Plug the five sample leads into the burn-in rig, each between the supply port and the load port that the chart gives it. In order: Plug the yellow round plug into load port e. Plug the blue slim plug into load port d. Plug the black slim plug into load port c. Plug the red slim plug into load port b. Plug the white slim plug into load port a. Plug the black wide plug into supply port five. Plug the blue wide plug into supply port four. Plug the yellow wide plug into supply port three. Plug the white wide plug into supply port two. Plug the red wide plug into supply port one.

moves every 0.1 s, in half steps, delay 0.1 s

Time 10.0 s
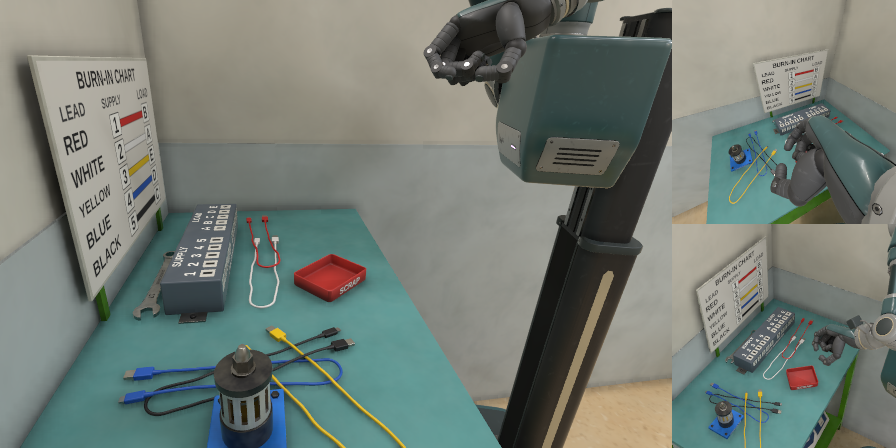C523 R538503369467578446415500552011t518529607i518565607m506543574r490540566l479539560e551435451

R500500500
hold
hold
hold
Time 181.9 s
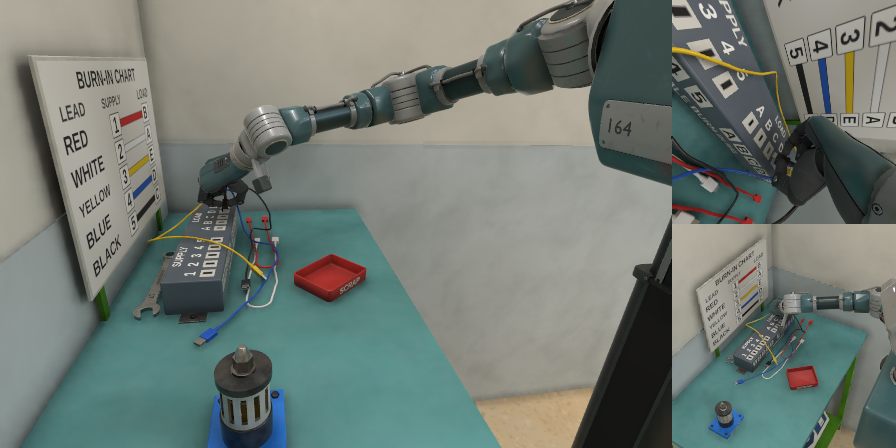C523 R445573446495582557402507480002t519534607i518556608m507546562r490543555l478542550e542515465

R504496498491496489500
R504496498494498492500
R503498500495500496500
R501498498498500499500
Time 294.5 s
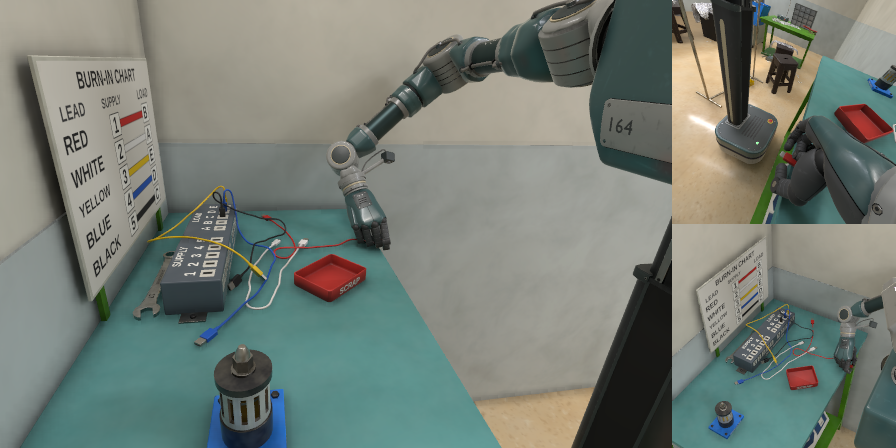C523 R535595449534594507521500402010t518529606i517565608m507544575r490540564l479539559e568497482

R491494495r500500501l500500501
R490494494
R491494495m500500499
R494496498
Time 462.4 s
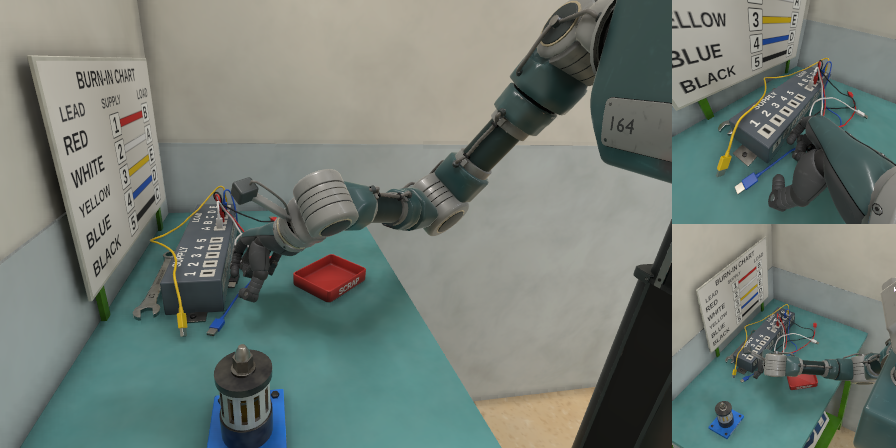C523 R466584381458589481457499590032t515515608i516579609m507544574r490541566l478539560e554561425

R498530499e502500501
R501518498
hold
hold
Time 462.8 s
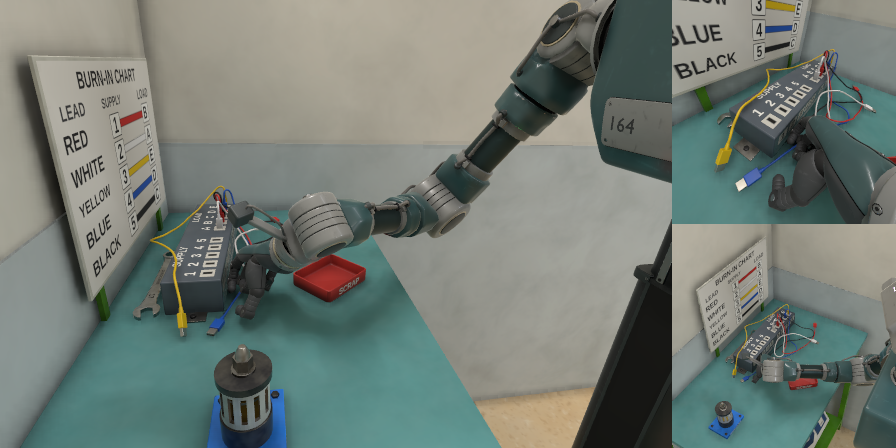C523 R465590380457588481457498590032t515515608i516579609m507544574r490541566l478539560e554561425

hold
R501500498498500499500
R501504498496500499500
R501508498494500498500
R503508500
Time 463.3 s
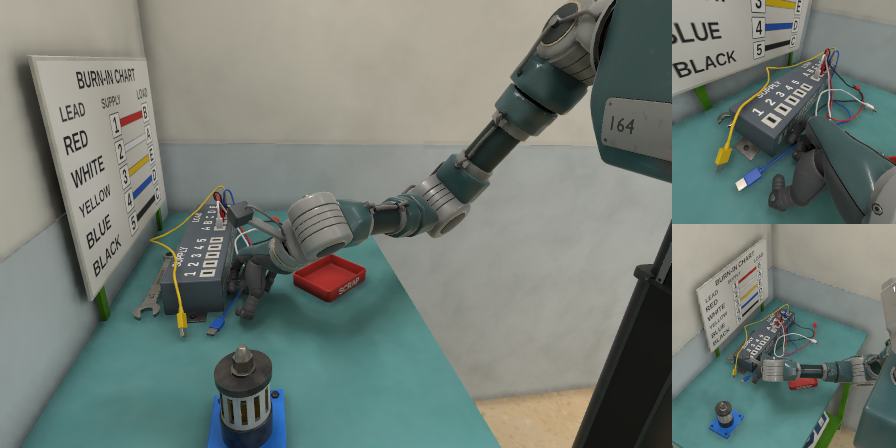C523 R465591380458588479457500590032t515515608i516579609m507544574r490541566l478539560e555561425

R503506500
R503506497
R503508497
R501508498
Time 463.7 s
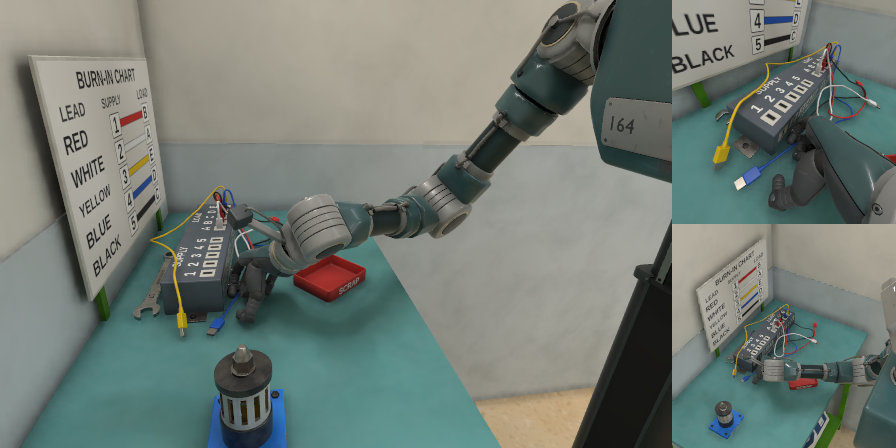C523 R465592380459589479457502590032t515515608i516579609m507544574r490541566l478539560e555561425

R501498498
Ri499501501
hold
hold
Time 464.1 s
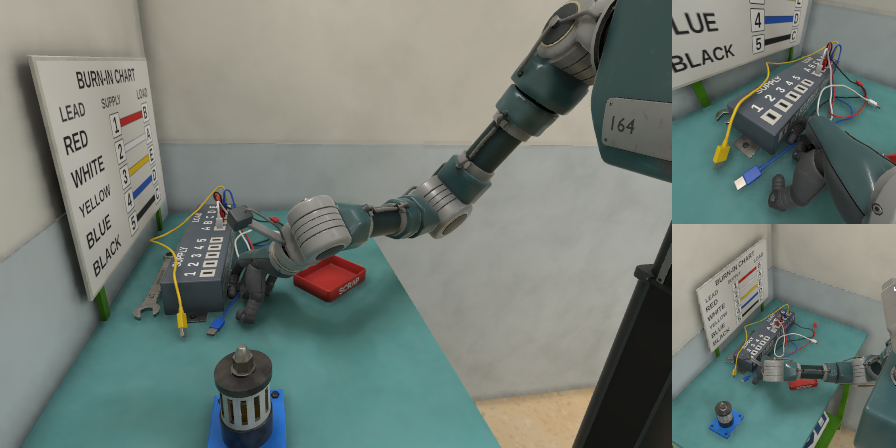C523 R465592380459589479457502590032t515514608i516579609m507544574r490541566l478539560e555561425

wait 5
R511500499
R523500498499498502500
R529500496
R531502494500498500500i500501500
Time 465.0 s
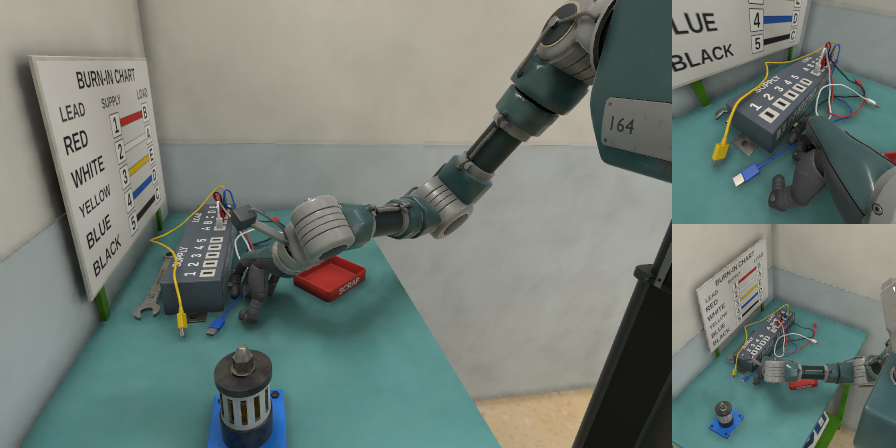C523 R467592380458588478456502590032t515514608i515579609m507544574r490541566l478539560e557562425

R532502493500496500500
R533502491500496500500
R533500489500496500500
R531500484501496498500
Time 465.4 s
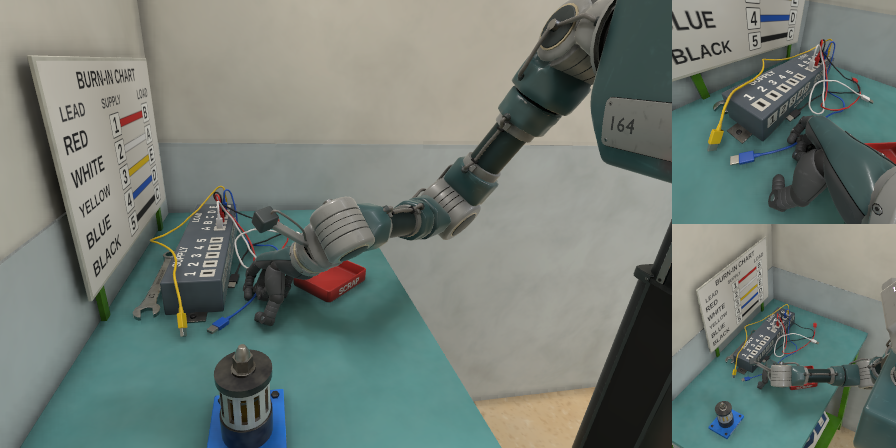C523 R474593379459588477454502589033t515514608i516580609m507544574r490541566l478539560e562563428

R529500480501494498500i499499501
R528500479e507502504
R529500480500496497500
R529502480500494497500
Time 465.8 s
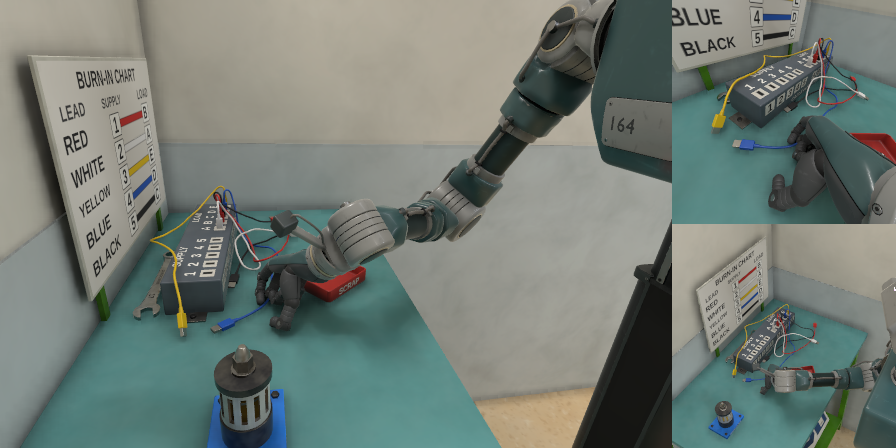C523 R479592376460588476451501587033t515514608i515580609m507544574r490541566l478539560e563564428

R528502479501494498500i500499500
R527502481500494500500
R517502486
Ri500499500
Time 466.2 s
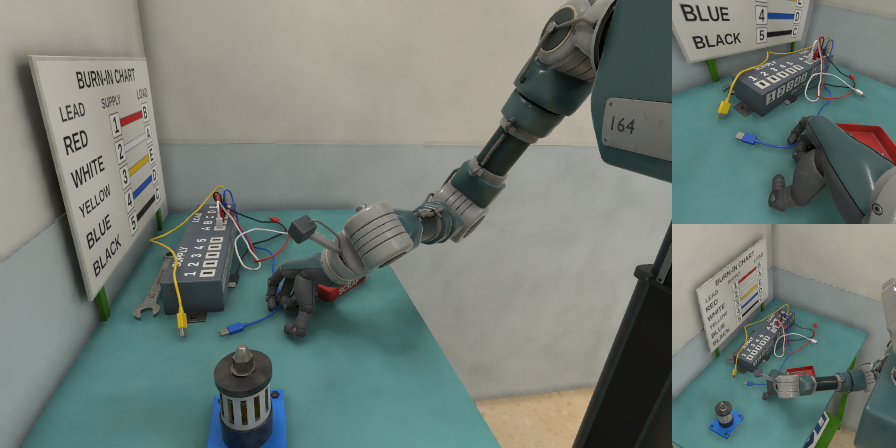C523 R484593372462589475448501585032t515514608i515580609m507544574r490541566l478539560e565565428

hold
hold
hold
hold
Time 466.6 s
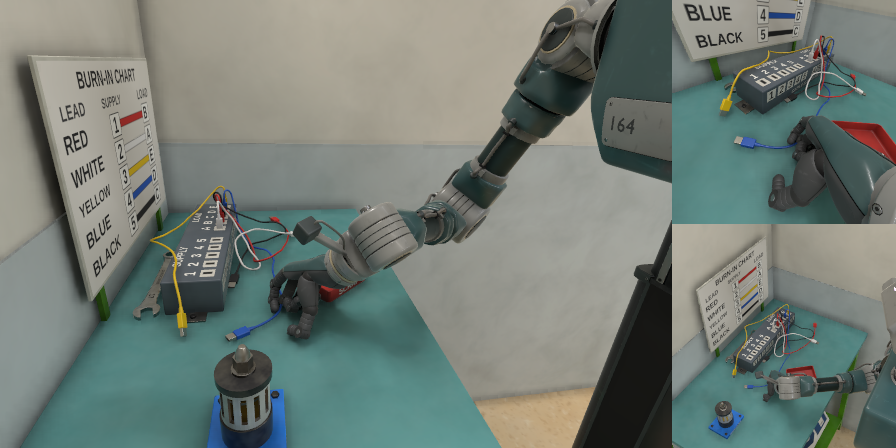C523 R485593372462589475448502585032t515514608i516579609m507544574r490541566l478539560e566565428

hold
R501498498
R498490499
R492480504
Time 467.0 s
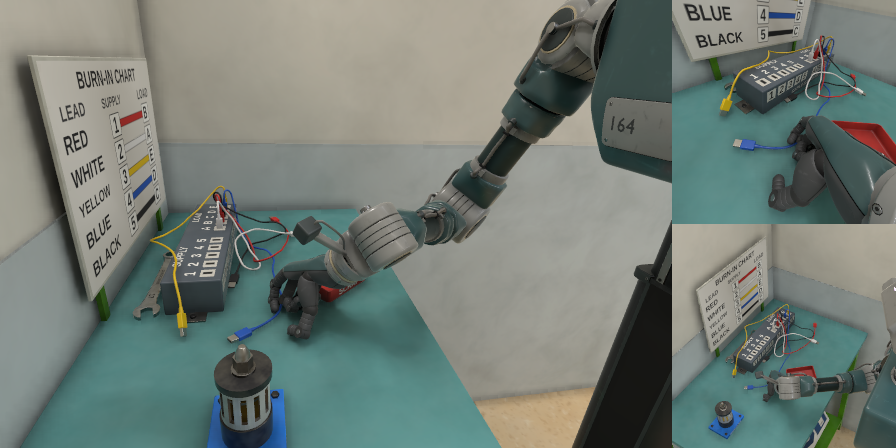C523 R485592372462589475447502585032t515514608i516579609m507544574r490541566l478539560e566565428

R482466519499504502500
R472458537499506502500
R461464553499508502500e480482527
R453476565500510503500e480478533
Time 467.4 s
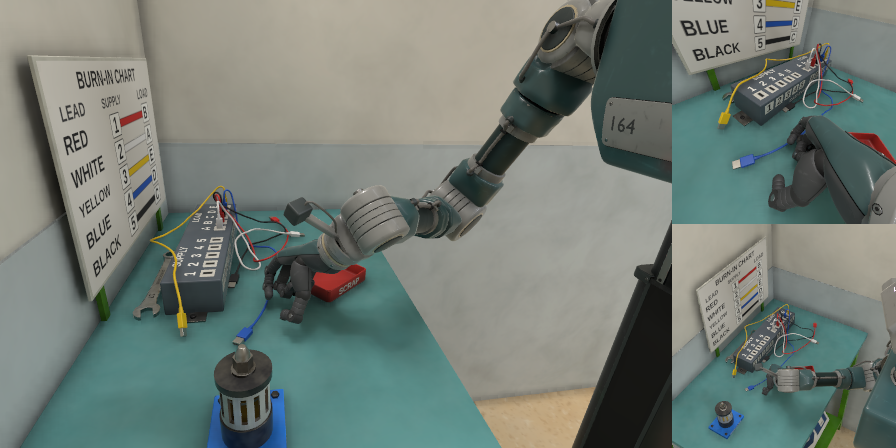C523 R481587375461589475449502586032t515514608i516579609m507544574r490541566l479539560e563564429

R448488571500512503500e486480533
R448494571500510503500e490482528
R454498568499510502500e491484526
R460502560499508502500
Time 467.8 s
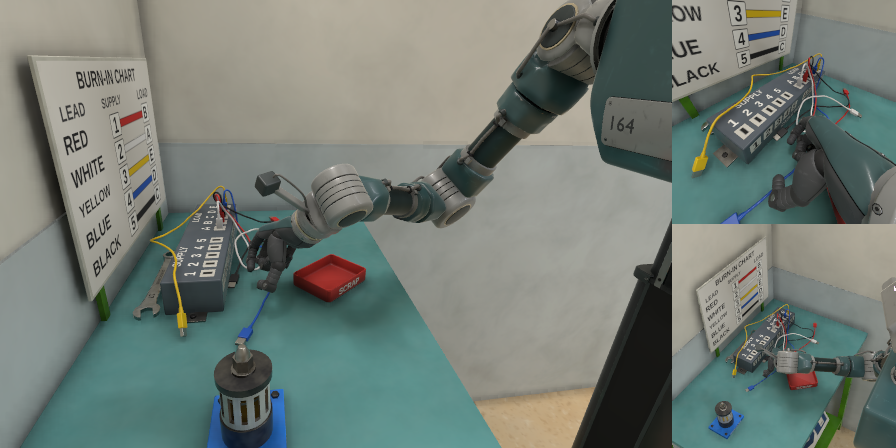C523 R470584390458588478456502590032t515514608i516579609m507544574r490541566l478539560e560559435

R470510542500506503500
R481518523
R489524509
R493526505
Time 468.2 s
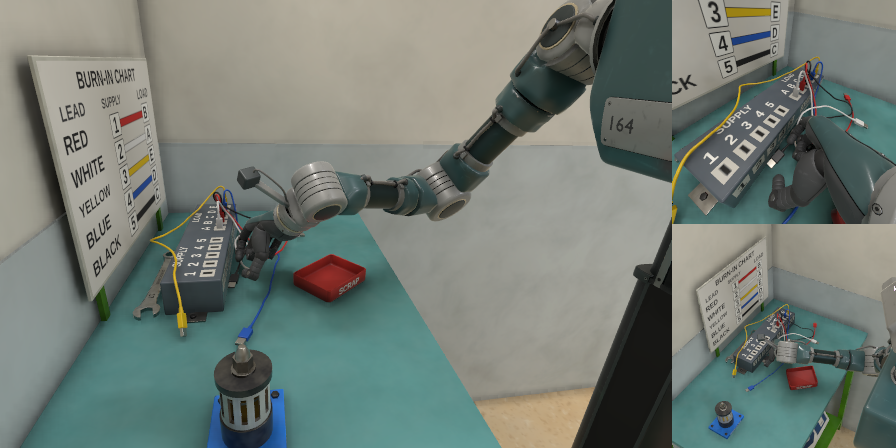C523 R463586400456587479460502591032t515514608i516579609m507544574r490541566l478539560e559558438

R496516502
hold
hold
R504500498
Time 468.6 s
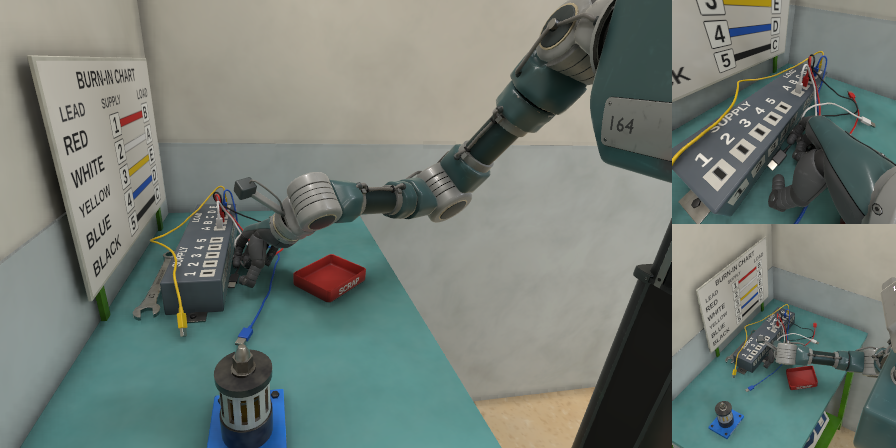C523 R461589401456587479460502591032t515514608i516579609m507544574r490541566l478539560e559558437

R503500497500502500500
R501502498500504500500
R498502499500506500500
R497504500500508500500
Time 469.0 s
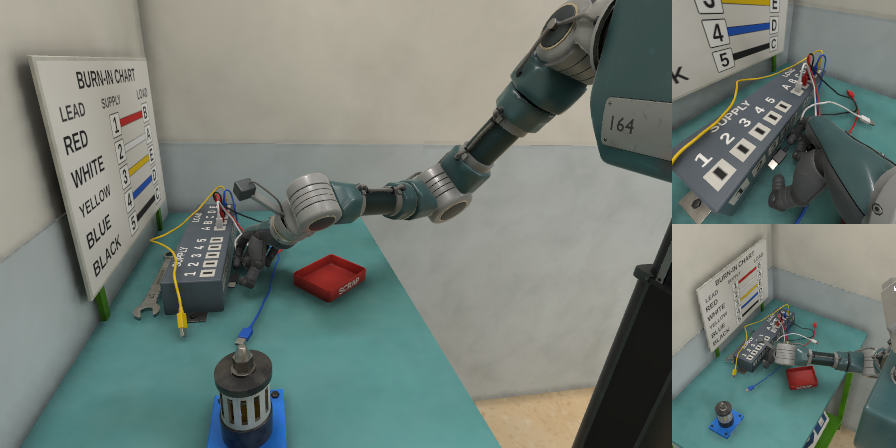C523 R461590400456587480462502592032t515514608i516579609m507544574r490541566l478539560e559559436

R497504500500508500500
R498506499
R501506498
R501506498
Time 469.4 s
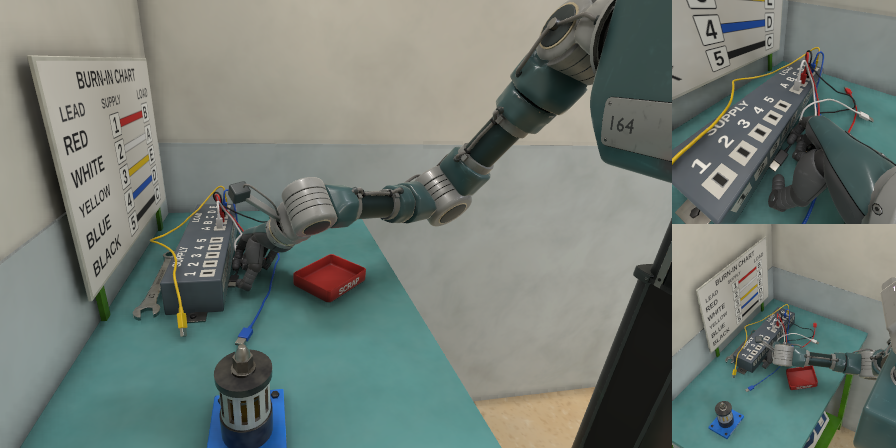C523 R460591401455587481465502594032t515514608i516579609m507544574r490541566l478539560e558559434

R503506500i500501500
R501508498
R501508498
R501498498
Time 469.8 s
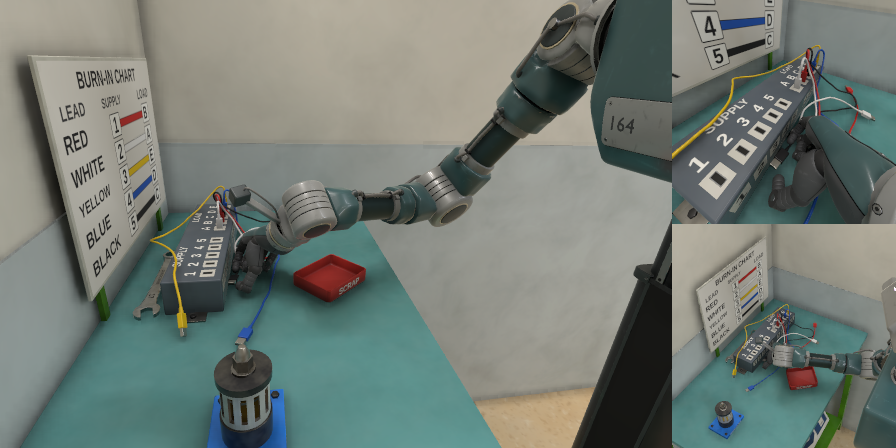C523 R460592401455587482465502594032t515514608i516579608m507544574r490541566l478539560e559559434

hold
R503498500
hold
hold
hold
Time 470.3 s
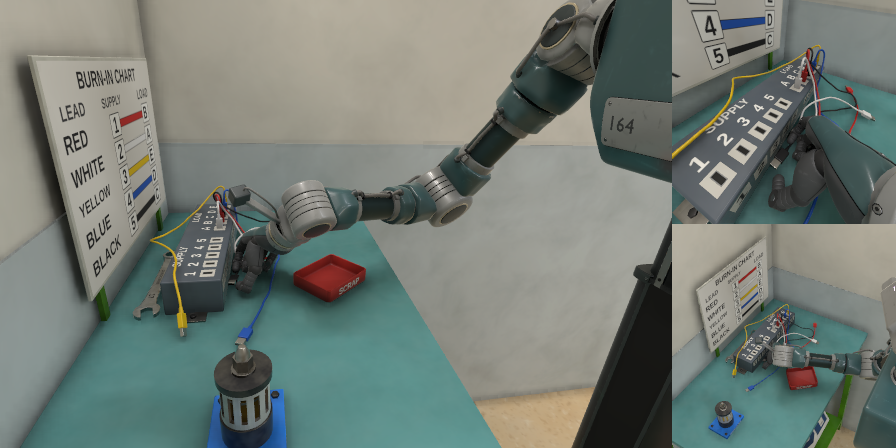C523 R460592401455587481465502594032t515514608i516579609m507544574r490541566l478539560e559559434

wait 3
R501498498
R500498497
R500500497i499500500
R500502497
hold
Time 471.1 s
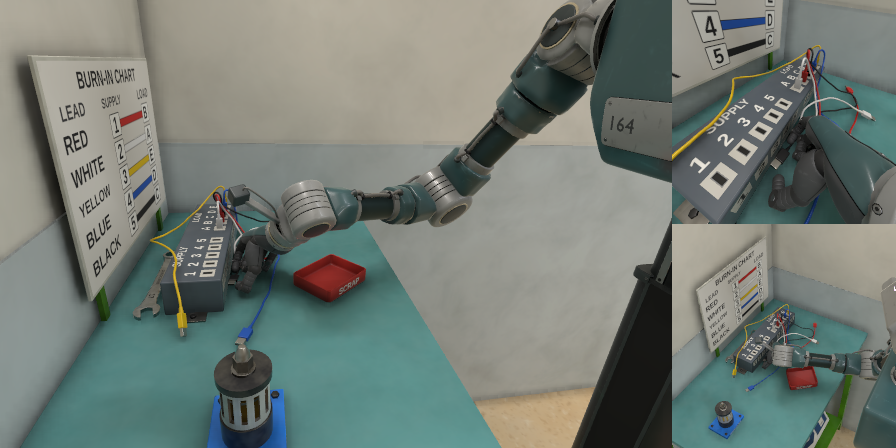C523 R460592401455587481465502594032t515514608i515579609m507544574r490541566l478539560e558559434

hold
R501502498
hold
R501500498
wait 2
R507500498i499501501
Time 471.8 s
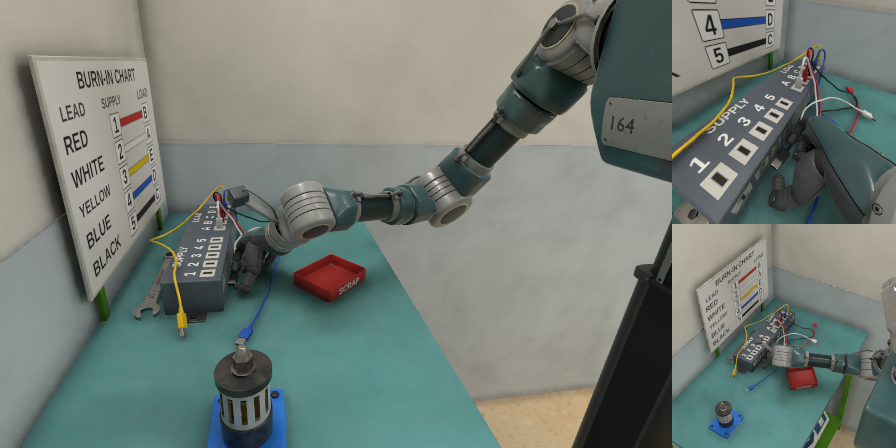C523 R460592401455587482465502594032t515514608i516579609m507544574r490541566l478539560e558559434

R513502500
R520502501501498498500
R524502499503496497500
R527502499501494496500
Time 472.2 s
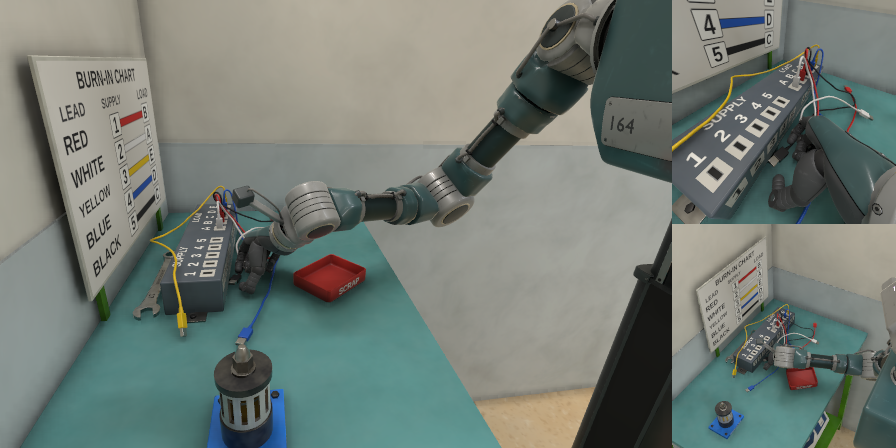C523 R462592401456588482464501593032t515514608i515580609m507544574r490541566l478539560e560560435

R525502498501494496500
R527502496501494496500
R525502495501494496500
R526502493500492497500
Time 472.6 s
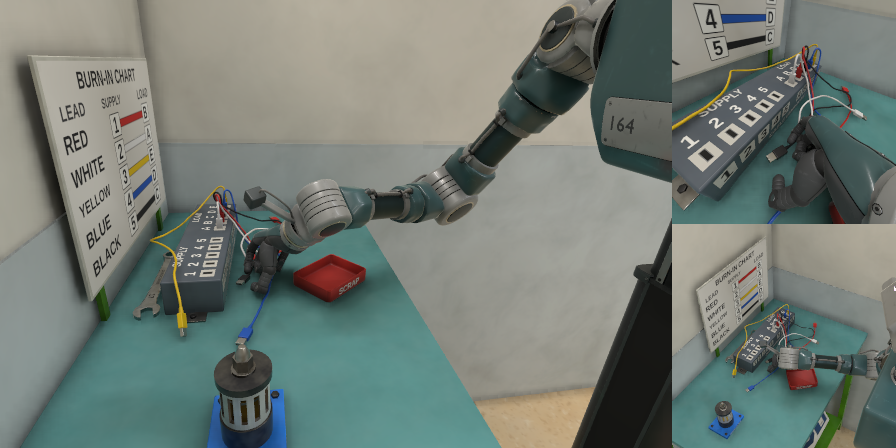C523 R467592401459589481460501592032t515514608i515580609m507544574r490541566l478539560e562560437

R526502491500492497500i500499500
R526502488500492497500
R526502488501492496500
R526502488503492497500e508494515
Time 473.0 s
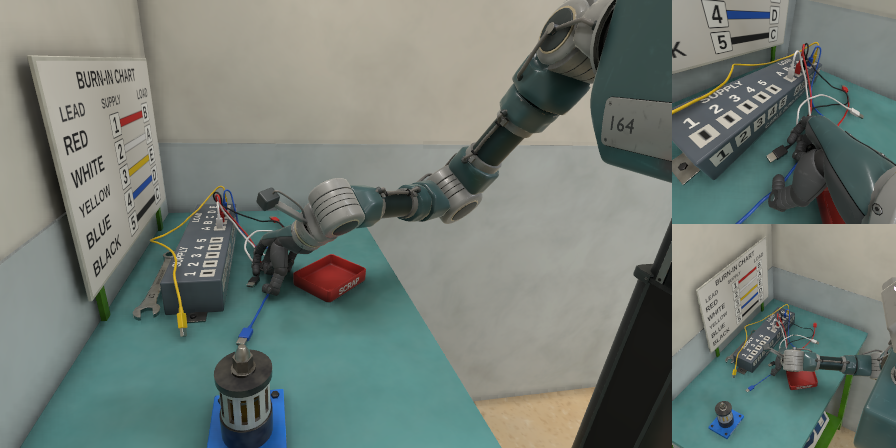C523 R472593399461590479455502589032t515514608i516580609m507544574r490541566l478539560e565559439

R523500488501492498500
R518500491
R509500495498498499500
Ri499499500
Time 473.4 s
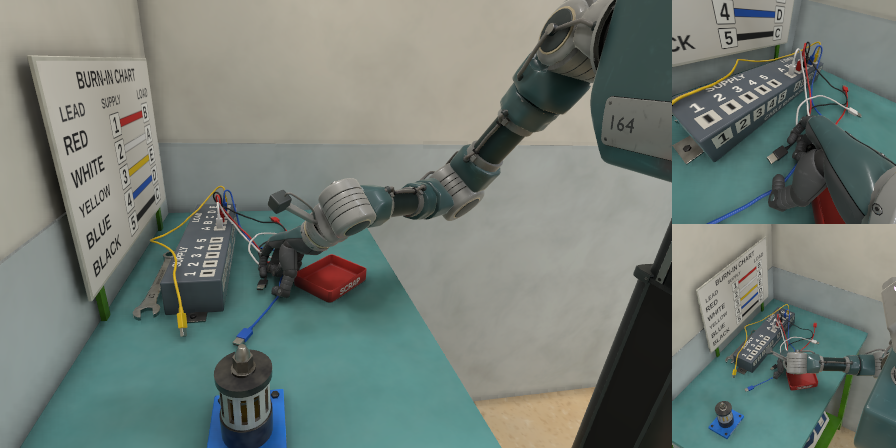C523 R476593398463590478451501587032t515515608i516580609m507544574r490541566l479539560e567559442

hold
Rt500503498i500496498
R500498497t501508498i501491498
R497494497t501507499i500497500
